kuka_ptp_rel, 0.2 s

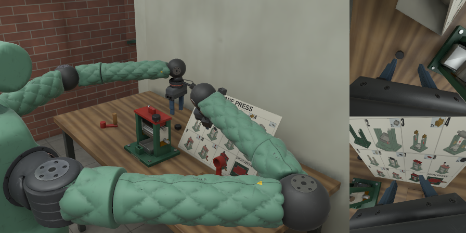R joints 96 65 -86 125 -112 76 58, 736 -292 204, 57 6 -82, 9 -100 -1, 58. L joints 91 22 -87 74 -90 93 -39, 930 35 125, 0 0 -100, -100 3 0, 56. Torso joints 564. Base. Camera -270 -845 784, 73 54 -42, 60 -80 0

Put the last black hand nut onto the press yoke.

L: PTP_REL {A1 -0.89, A2 -0.84, A3 -0.67, A4 -2.77, A5 -1.00, A6 -0.98, A7 5.61}
